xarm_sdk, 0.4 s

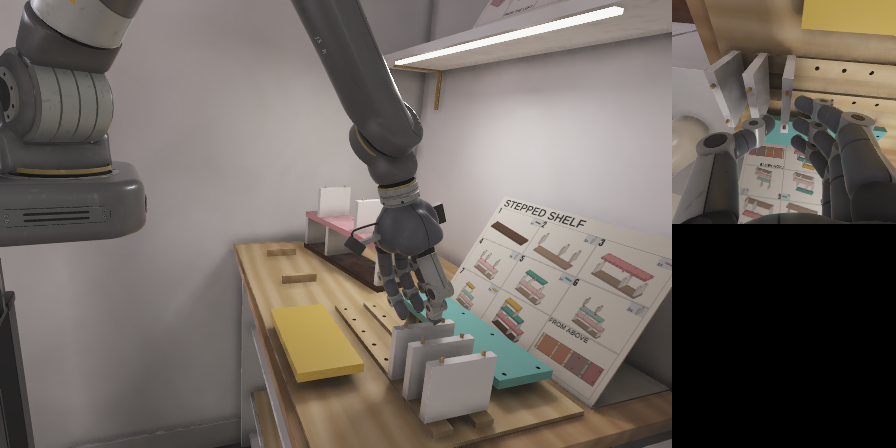R 547 -271 145, 29 -13 -95, 16 98 -8, 22, tips 0 -24 176, 30 22 178, 0 22 178, -30 22 178. Base. Camera 122 -715 419, 48 84 -25, 88 -48 6
arm.set_servo_cartesian([547.3, -270.8, 145.1, -174.9, 18.0, 172.4])
arm.set_gripper_position(125)
arm.move_thumb(0.0, -24.1, 175.8)
arm.move_index(30.3, 21.7, 178.2)
arm.move_middle(0.0, 21.6, 177.8)
arm.move_ring(-30.3, 21.7, 178.1)
base.move(0.0, 0.0, 0.0)

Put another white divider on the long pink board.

arm.set_servo_cartesian([548.0, -270.3, 105.4, -174.8, 18.0, 172.5])
arm.set_gripper_position(115)
arm.move_thumb(0.0, -22.1, 175.8)
arm.move_index(30.3, 19.2, 178.2)
arm.move_middle(0.0, 19.6, 177.8)
arm.move_ring(-30.3, 19.7, 178.1)
base.move(-0.1, 0.0, 0.0)
